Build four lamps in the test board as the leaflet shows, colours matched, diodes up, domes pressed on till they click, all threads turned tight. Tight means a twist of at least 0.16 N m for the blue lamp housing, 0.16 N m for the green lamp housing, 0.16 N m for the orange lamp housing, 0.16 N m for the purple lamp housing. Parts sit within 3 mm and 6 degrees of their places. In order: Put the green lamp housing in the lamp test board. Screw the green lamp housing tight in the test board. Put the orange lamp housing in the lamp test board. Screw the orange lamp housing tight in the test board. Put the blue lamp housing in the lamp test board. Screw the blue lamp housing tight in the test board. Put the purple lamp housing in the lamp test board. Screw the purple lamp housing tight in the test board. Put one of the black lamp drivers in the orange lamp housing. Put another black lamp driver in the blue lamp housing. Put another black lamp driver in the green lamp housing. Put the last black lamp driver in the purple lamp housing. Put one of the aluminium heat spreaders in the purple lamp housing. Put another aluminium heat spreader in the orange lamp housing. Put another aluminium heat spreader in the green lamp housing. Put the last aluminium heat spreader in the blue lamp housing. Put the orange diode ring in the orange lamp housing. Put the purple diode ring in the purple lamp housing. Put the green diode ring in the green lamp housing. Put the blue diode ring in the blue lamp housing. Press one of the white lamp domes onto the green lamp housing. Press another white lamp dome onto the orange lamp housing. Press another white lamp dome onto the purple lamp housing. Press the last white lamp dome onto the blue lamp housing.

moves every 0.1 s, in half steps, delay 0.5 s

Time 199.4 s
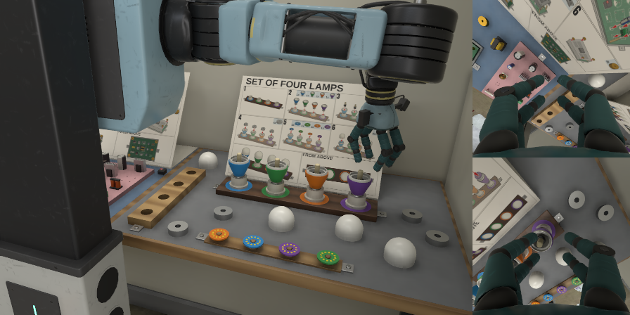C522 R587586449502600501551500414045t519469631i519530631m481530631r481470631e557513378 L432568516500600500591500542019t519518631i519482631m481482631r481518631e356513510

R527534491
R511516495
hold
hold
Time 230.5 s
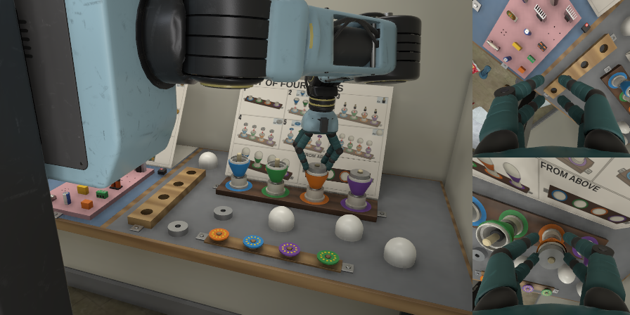C522 R551592468499600499600501500045t519469631i519531631m481527631r481473631e556518394 L436568466500600500591500542019t519518631i519482631m481482631r481518631e360514460

Rm500476491r500524491
Rm500477491r500523491
Rm500478492r500522492
Rm500479492r500521492
Rm500480493r500520493
Rm500481494r500519494
Rm500482494
Rt500496500i500504500m500487496r500514496
Rm500488497r500512497
Rm500490498r500510498
Rm500491498r500508498
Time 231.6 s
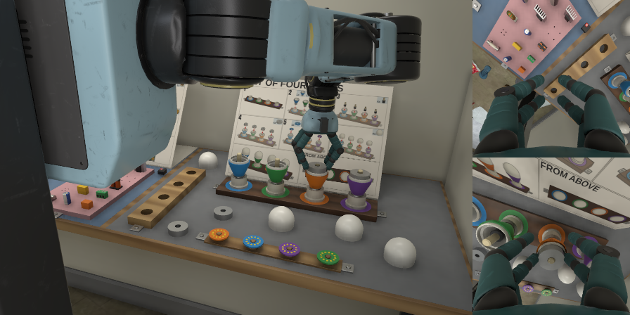C522 R551592468499600499600501500049t519467631i519533631m481527630r481473630e556518394 L436568466500600500591500542019t519518631i519482631m481482631r481518631e360514460

Rm500493499r500507499
Rm500494499r500505499
Rm500496499r500504499
Rm500498500r500502500
Rm500499500r500501500
Rm500501500r500499500
Rm500502500r500498500
Rm500503500r500497500
Rm500505501r500495501
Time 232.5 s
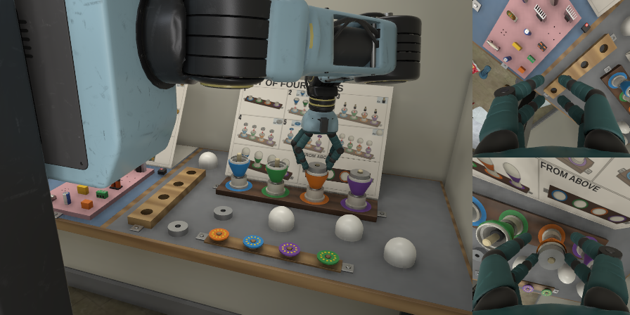C522 R551592468499600499600501500057t519463631i519536631m481529630r481471630e556518394 L436568466500600500591500542019t519518631i519482631m481482631r481518631e360514460

Rm500506501r500494501
hold
hold
Rm500502500r500498500
hold
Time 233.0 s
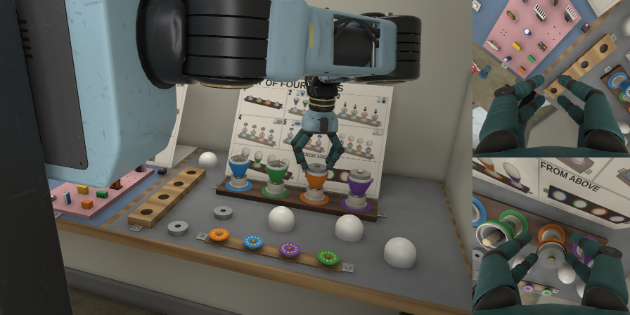C522 R551592468499600499600501500057t519463631i519536631m481531630r481469630e556518394 L436568466500600500591500542019t519518631i519482631m481482631r481518631e360514460

hold
R498476498
R494454495500500498500
R473438489
R446440478t500505500i500495500m500495500r500505500
R417464467
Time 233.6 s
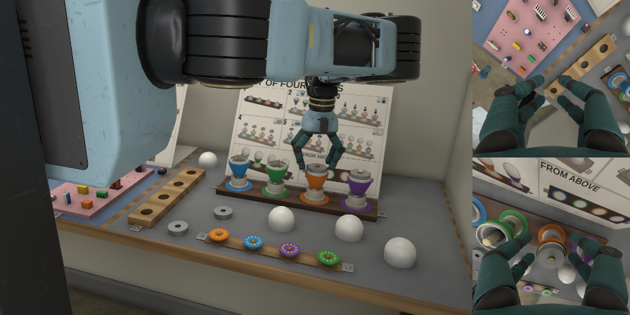C522 R551592468499600499600501500057t519463631i519536631m481536631r481464631e556518394 L436568466500600500591500542019t519518631i519482631m481482631r481518631e360514460

R396492460t500502500i500499500m500499500r500501500
R386514455t500504499i500493499m500493499r500507499
R382524455t500501500i500499500m500499500r500501500e495502509
R382526455t500506500i500491499m500491499r500509499 Le502492502
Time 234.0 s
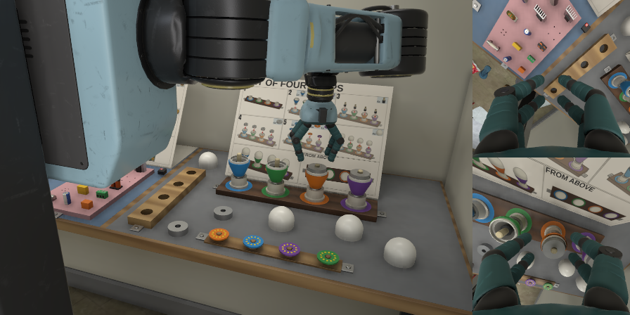C522 R547584466500600500600500500056t519464631i519536631m481536631r481464631e557514392 L436568466500600500591500542019t519518631i519482631m481482631r481518631e360514460

R382526455500500500500t500500501i500501500m500501500r500499500
R382526455m500501500r500499500
R382526455
R390538456
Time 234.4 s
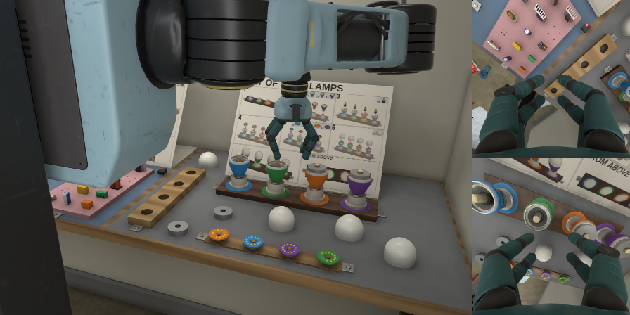C522 R529584460501600500600499500045t519469630i519531631m481531631r481470631e558514390 L436568466500600500591500542019t519518631i519482631m481482631r481518631e360514460

R402550459
R429556470
R458554481e480524520
R483538490e489516509
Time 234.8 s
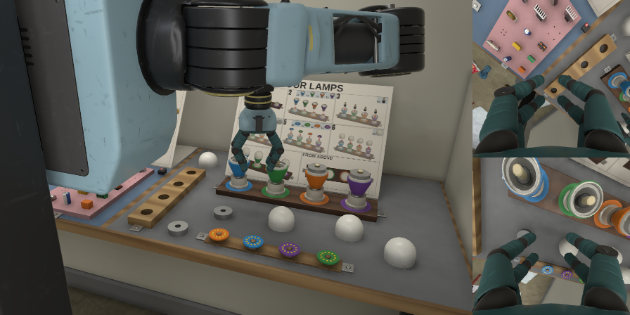C522 R509589452501600500600499500045t519469631i519531631m481530631r481470631e555515395 L436568466500600500591500542019t519518631i519482631m481482631r481518631e360512460

R494520495e493506505
hold
R500500498
hold
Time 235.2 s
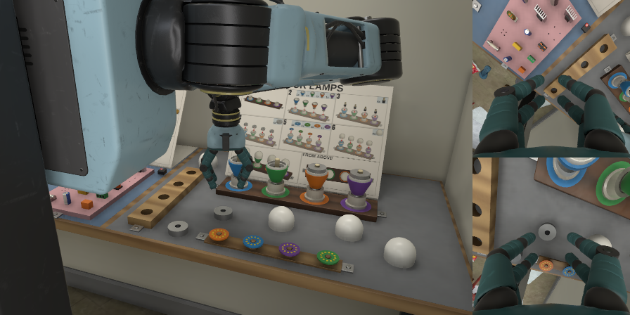C522 R495598447501600500600499500046t519469631i519531631m481531631r481469631e551520400 L436568467500600500591500542019t519518631i519482631m481482631r481518631e360512460

R500500498
R500516500
R502532500
R500548500
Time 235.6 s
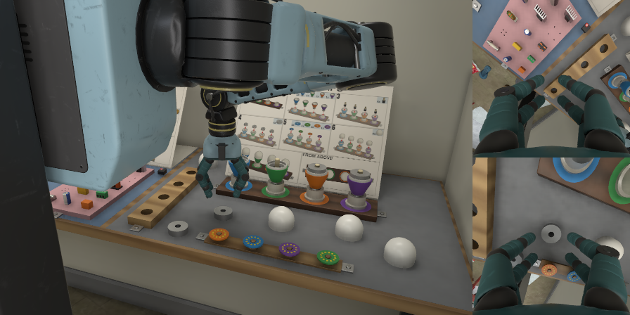C522 R494601447501600500600499500046t519469631i519531631m481531631r481469631e550521401 L436568466500600500591500542019t519518631i519482631m481482631r481518631e360512460

R500554498
R500554498
R500548498
R500530496
R500514498
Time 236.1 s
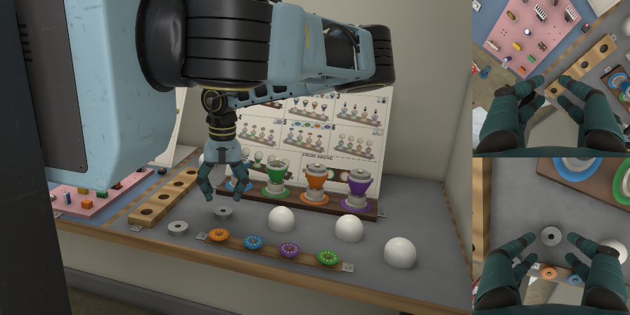C522 R495606447501600499600499500046t519469631i519531631m481531631r481469631e549523401 L436568466500600500591500542019t519518631i519482631m481482631r481518631e360512460

hold
Rt500506499i500495500m500494500r500506500
Rt500512499i500489500m500488500r500512500
Rt500512500i500489501
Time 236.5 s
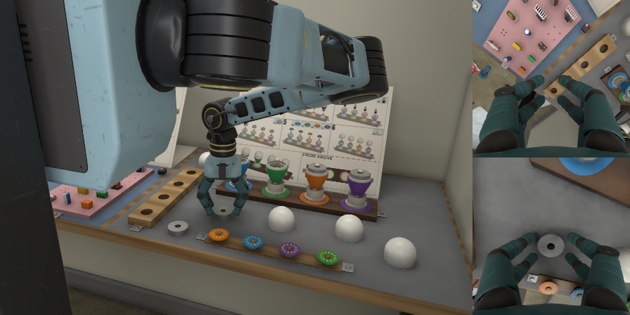C522 R495614447501600500600499500046t519469631i519531631m481531631r481469631e547527402 L436568466500600500591500542019t519518631i519482631m481482631r481518631e360512460

Rt500505500i500490500m500495500r500505500
Rt500499500i500496500r500502500
Rt500503499i500496499m500495499r500505499
Rt500509497i500490496m500487496r500513496
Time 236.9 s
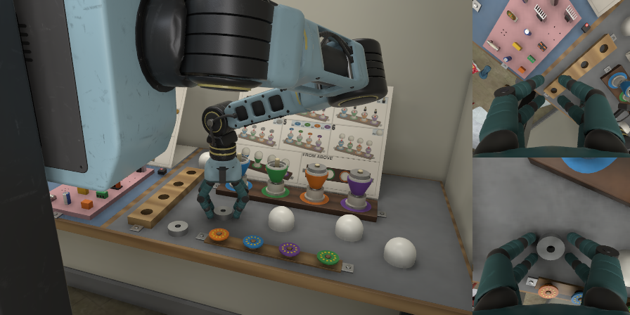C522 R495614447501600500600499500038t519474631i519528631m481527631r481473631e547528402 L436568466500600500591500542019t519518631i519482631m481482631r481518631e360512460

Rt500514496i500483494m500480493r500520493
Rt500513495i500482493m500480492r500520492
Rt500512496i500482493
hold
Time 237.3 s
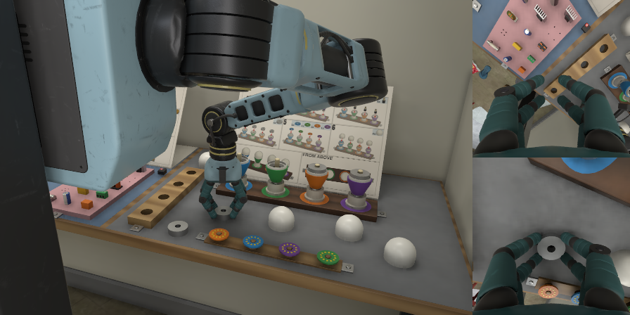C522 R495614447501600500600499500027t519478631i519522631m481522631r481478631e548527402 L436568466500600500591500542019t519518631i519482631m481482631r481518631e360512460

Rr500517494
Rm500482493
hold
R498496498
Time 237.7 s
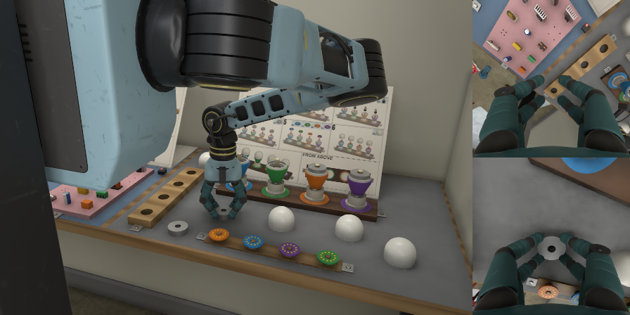C522 R495614447501600500600499500021t520482630i519520630m481520631r481482630e548528402 L436568466500600500591500542019t519518631i519482631m481482631r481518631e360512460

R498478498
R500454498
R500424498
R504404500
R523400515
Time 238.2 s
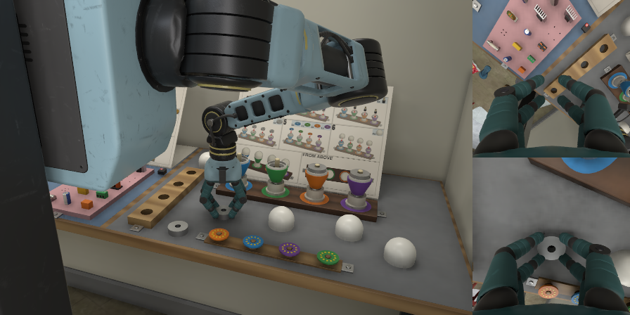C522 R495614447501600500600499500021t520482630i519519630m481519630r481482630e547527402 L436568466500600500591500542019t519518631i519482631m481482631r481518631e360512460

R545408531
R567426548i501485495m501482493r501515494
R582444557
R589458564
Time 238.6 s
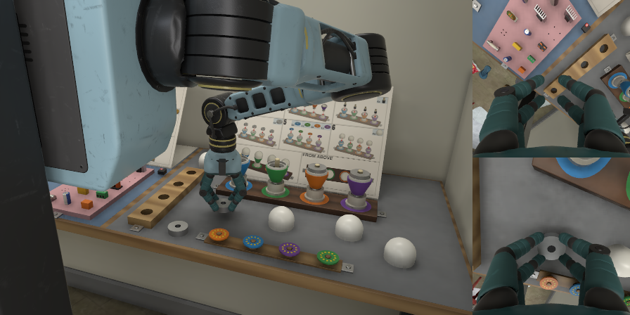C522 R495606447501600500600499500020t520482630i519518630m481519630r481483630e550523401 L436568466500600500591500542019t519518631i519482631m481482631r481518631e360512460

R593462567500500500500
R593466565e497480506
R588468562i501487495m501482493r501513495e493482509
R571484550e491494511
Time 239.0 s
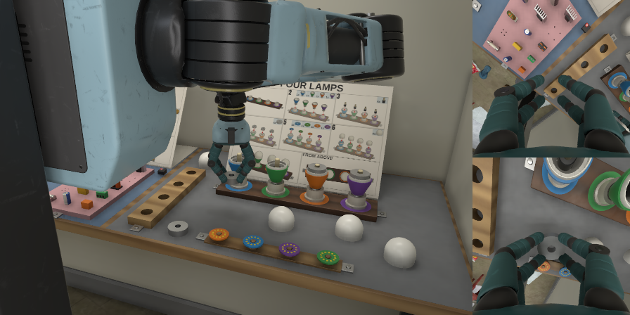C522 R503591453500600500600500500019t520482630i519518630m481519630r481484630e553516398 L436568466500600500591500542019t519518631i519482631m481482631r481518631e360512460

R552500536
R530510519
hold
Rt498510497i501486495m501482493r501513495
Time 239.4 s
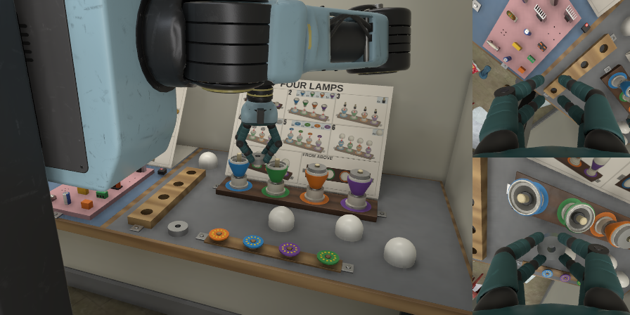C522 R519584465500600499600500500019t520482630i519517630m481519630r481484630e553513398 L436568466500600500591500542019t519518631i519482631m481482631r481518631e360512460

Ri501486495m501482493r501514495
Ri501485494m501482493r501515494
R498502498i501485494m501482493r501515494
R498514498i501485494m501482493r501516493
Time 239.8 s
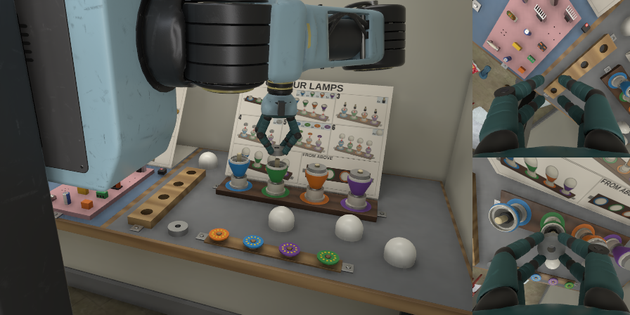C522 R528584471500600500600500500019t520482630i519518630m481519630r481484630e552514400 L436568467500600500591500542019t519518631i519482631m481482631r481518631e360512460

R498530496i502484494m502482493r502516493
R498540496i502484494m502482493r502517493
R498542498i502484494m502482493r502517493
R498530498i502484494m502482493r502517493
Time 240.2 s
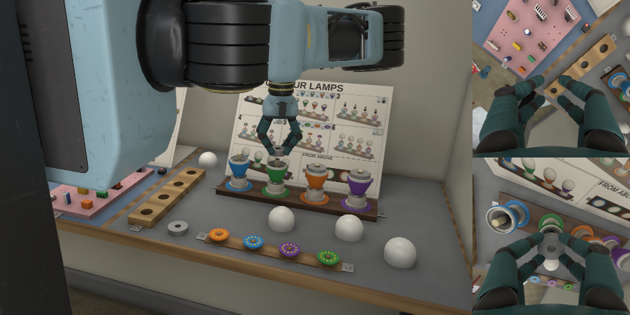C522 R528584471500600500600500500021t519482630i519519630m481519630r481482631e552514400 L436568466500600500591500542019t519518631i519482631m481482631r481518631e360512460

Ri502484494m502482493r502517493
Ri502484494m502482493r502517493
Ri502483494m502482493r502517494
Ri502483494m502482493r502517494
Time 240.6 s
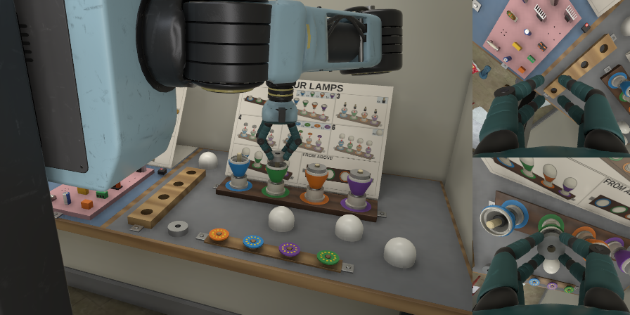C522 R528589471500600500600500500021t519482630i519519630m481519630r481482630e551517400 L436568466500600500591500542019t519518631i519482631m481482631r481518631e360512460

Rt499508497i501487495m501486495r501513495
Rt500503499i500496499m500495499r500504499
Rt500499500i500501500m500501500r500499500
Rt500497500i500503500m500503500r500497500
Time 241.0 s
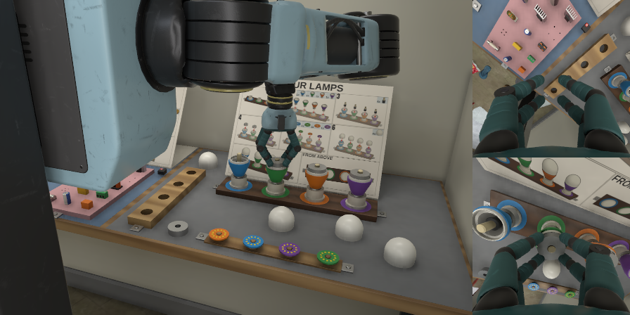C522 R528592471500600500600500500021t520482630i519519630m481519630r481481630e551517401 L436568466500600500591500542019t519518631i519482631m481482631r481518631e360512460

Rt499495500i500505500m500505500r500495500
Rt499491500i500507500m500508500r500493500
Rt499491500i500508500m500508500r500492500
Rt499495500i500504500m500504500r500495500
Rr500498500
Ri500499500
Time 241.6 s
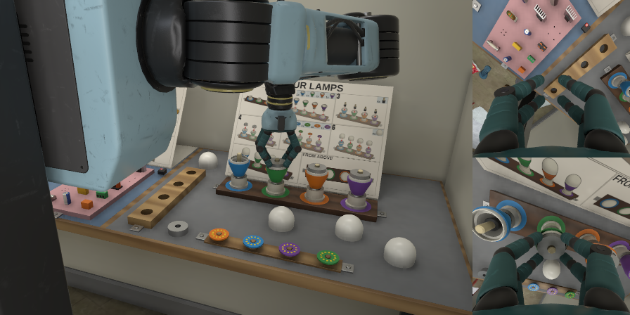C522 R527592471500600500600500500028t520479630i519523631m481522631r481478631e551518401 L436568467500600500591500542019t519518631i519482631m481482631r481518631e360512460

hold
hold
R500474498
R495450493500498500500t500498500i500503500m500502500r500497500
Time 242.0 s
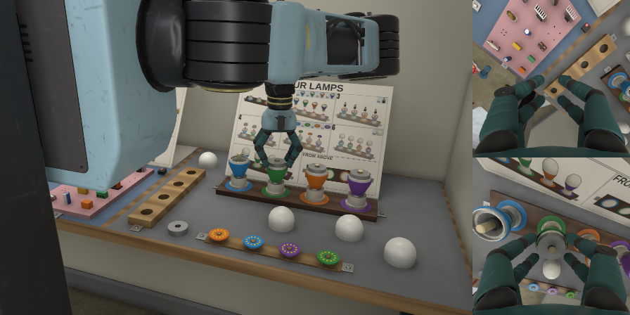C522 R527592471500600500600500500041t518471630i519528631m481529631r481472631e551518401 L436568466500600500591500542019t519518631i519482631m481482631r481518631e360512460

R472438477500486500500
R443446455500474500500
R416474438500464500500
R402504427500458502500m500501500
R394524422498454502500
R392530420498452502500
R390532419498452502500e484508520
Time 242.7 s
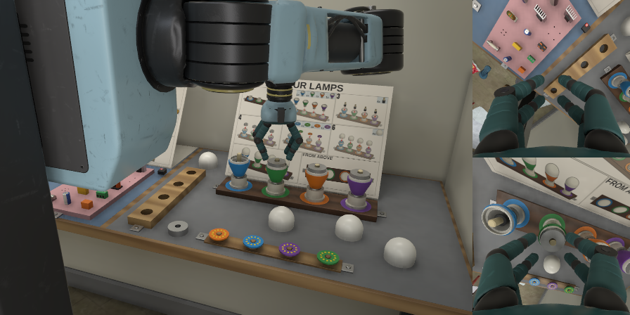C522 R525585469500600500600500505044t518470630i519530631m481530631r481470631e553514398 L436568467500600500591500542019t519518631i519482631m481482631r481518631e360512460

R390534419498452502500
R392532420500452502500
R392532418500452502500
R394532420500452502500
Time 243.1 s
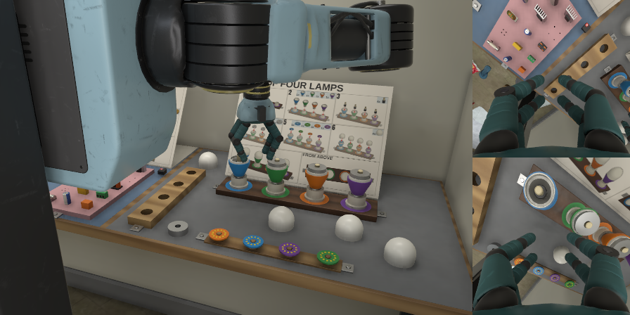C522 R506586456500600501595499533045t518470630i519531631m481531631r481469631e554515398 L436568466500600500591500542019t519518631i519482631m481482631r481518631e360512460

R398536422500456500500
R416540438498464500500
R441540455500474502500
R469528474500486502500
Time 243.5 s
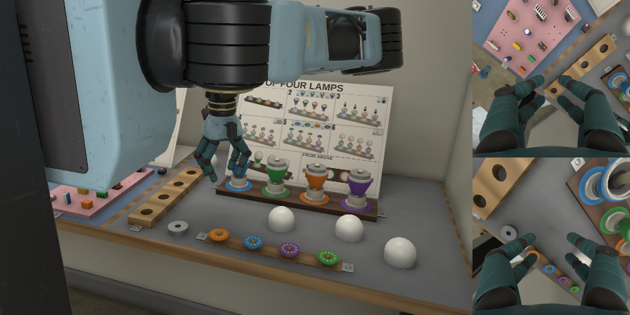C522 R490591444500600500583499555045t518469630i519531631m481531631r481469631e550517402 L436568466500600500591500542019t519518631i519482631m481482631r481518631e360512460

R487514487
hold
hold
hold
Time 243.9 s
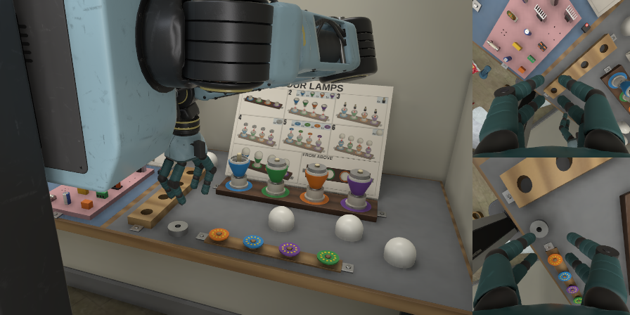C522 R473597432501600500567499574045t518469630i519531631m481531631r481469631e542521409 L436568466500600500591500542019t519518631i519482631m481482631r481518631e360512460

hold
hold
hold
R502500498
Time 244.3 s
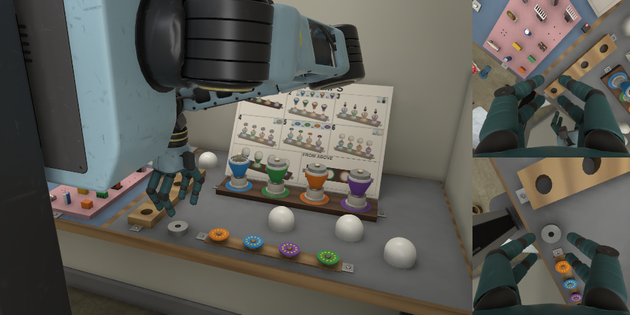C522 R470600430500600500564500577045t518469630i519531631m481531631r481469631e541523410 L436568466500600500591500542019t519518631i519482631m481482631r481518631e360512460

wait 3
R500516500
R498534500
R498550498
R500556496
R500554498
R500548498
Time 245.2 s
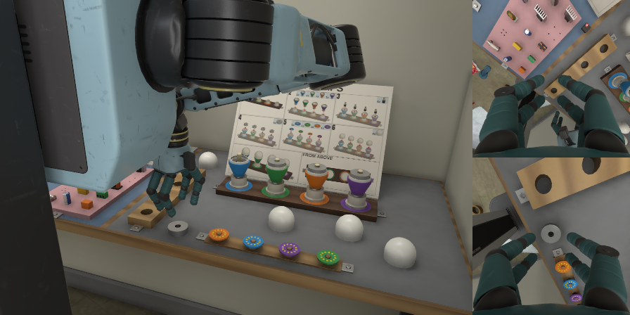C522 R471601430500600500564500577045t518469630i519531631m481531631r481469631e541523410 L436568466500600500591500542019t519518631i519482631m481482631r481518631e360512460

R500532498
hold
hold
Rt500505500i500495500m500495500r500505500
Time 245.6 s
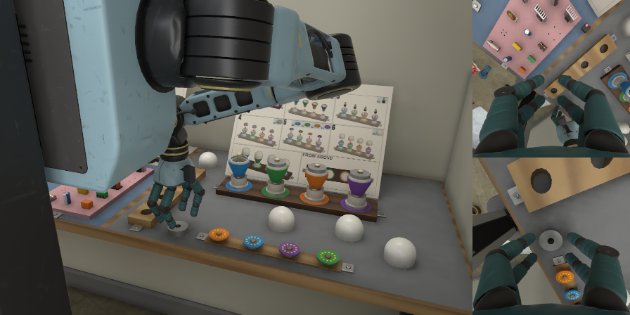C522 R470610430500600500564500577045t518469630i519531631m481531631r481469631e539528410 L436568467500600500591500542019t519518631i519482631m481482631r481518631e360512460

Rt500511500i500489500m500488500r500511500
Ri500489500r500511500
Rt500504500i500495500m500496500r500505500
Rt500503500i500495499m500495499r500505499
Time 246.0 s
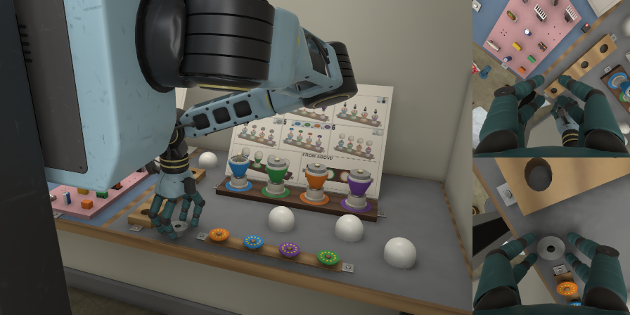C522 R470614430500600500564500577045t518469630i519531631m481531631r481469631e538530410 L436568466500600500591500542019t519518631i519482631m481482631r481518631e360512460

Rt500507498i500489497m500488496r500511497
Rt500512496i500482494m500481493r500518494
Rr500517494
hold
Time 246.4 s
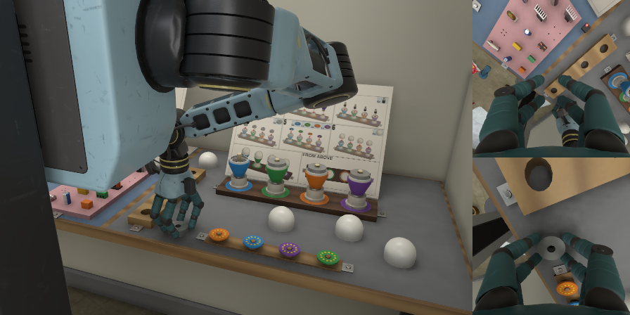C522 R470614430500600500564500577028t518478631i519522631m481522631r481478631e538530410 L436568466500600500591500542019t519518631i519482631m481482631r481518631e360512460

Ri500485494
hold
hold
R502472500
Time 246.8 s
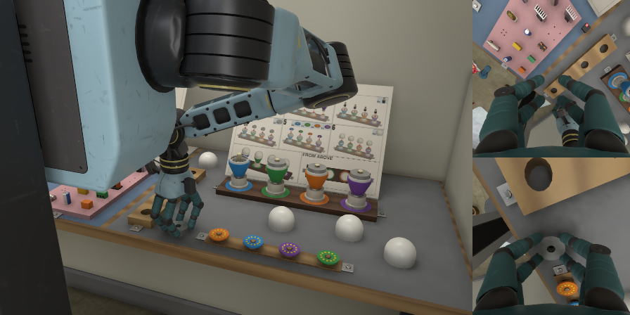C522 R470614430500600500564500577023t519480630i519520630m481520630r481480630e538530410 L436568466500600500591500542019t519518631i519482631m481482631r481518631e360512460

R507446509
R524426535
R543424561
R559432585
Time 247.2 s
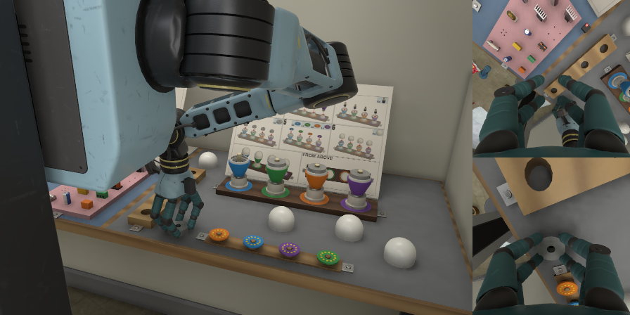C522 R470614430500600500564500577023t519480630i519519630m481520630r481480630e538530410 L436568466500600500591500542019t519518631i519482631m481482631r481518631e360512460

R568440598
R571446602
R571446602
R571448602
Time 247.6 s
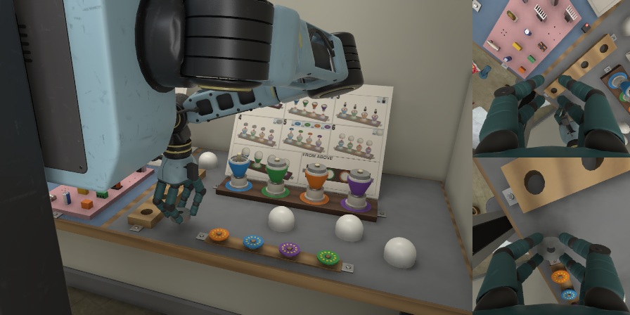C522 R475602437500600500564500577022t519481630i519519630m481520630r481480630e541524409 L436568466500600500591500542019t519518631i519482631m481482631r481518631e360512460

R571448604
R571448604
R569452600
R559470583
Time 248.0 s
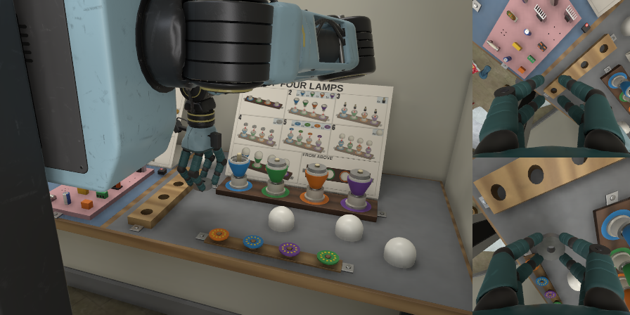C522 R487593455500600500564500577022t519481630i519519630m481520630r481480630e544518408 L436568467500600500591500542019t519518631i519482631m481482631r481518631e360512460

R543492561
R526504535
hold
hold
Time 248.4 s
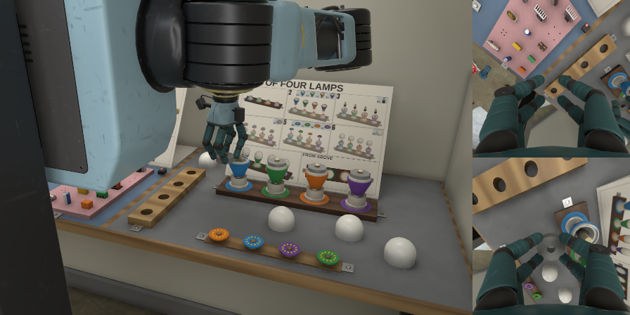C522 R498585471499600499564501577022t519481630i519519630m481520630r481480630e542515410 L436568467500600500591500542019t519518631i519482631m481482631r481518631e360512460

hold
hold
R498514498
R498530498
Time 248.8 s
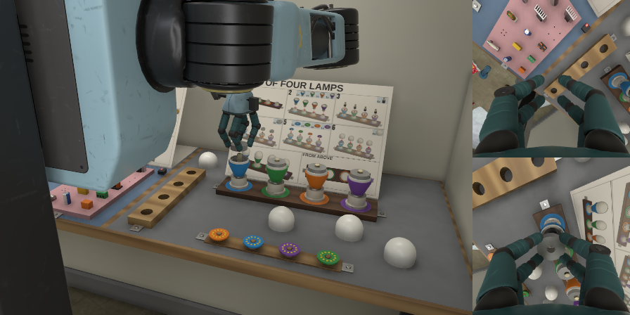C522 R504584480499600500564501577022t519481630i519519630m481520630r481480630e539515412 L436568467500600500591500542019t519518631i519482631m481482631r481518631e360512460

R498542498
R500542498
R500530498
hold
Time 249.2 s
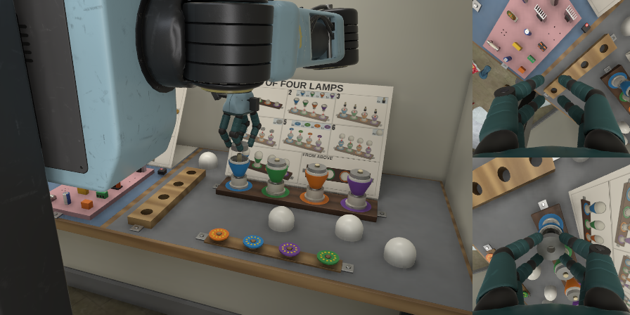C522 R504586480500600500564500577022t519481630i519519630m481520630r481480630e539516412 L436568466500600500591500542019t519518631i519482631m481482631r481518631e360512460

hold
hold
R500500498
Rt499507498i501489497m501487496r501513496
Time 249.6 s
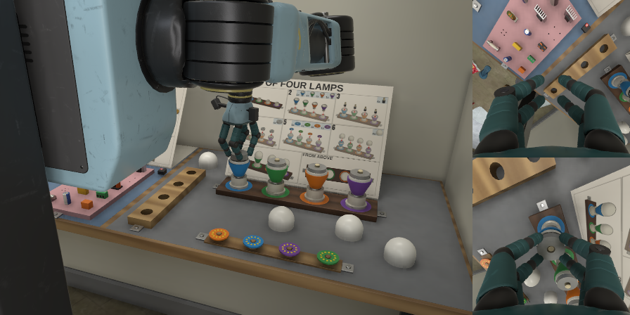C522 R504592480500600500564500577022t519481630i519519630m481520630r481480630e537519413 L436568467500600500591500542019t519518631i519482631m481482631r481518631e360512460

Rt500502499i500496499m500496499r500504499
Rt500499500i500501500m500501500r500499500
Rt500497500i500503500m500503500r500497500
Rt500495500i500505500m500505500r500495500
Rt500496500
hold
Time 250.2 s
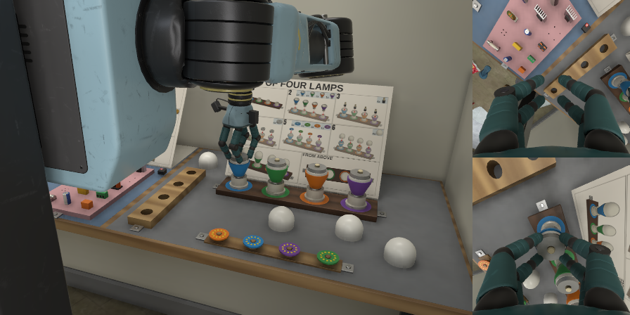C522 R504592480500600500564500577023t519480630i519520630m481521630r481479631e537519413 L436568466500600500591500542019t519518631i519482631m481482631r481518631e360512460

Rt500498500i500502500m500502500r500498500
Rt500498501i500502500m500502500r500498500
Ri500503500
Rt499498501i500502501
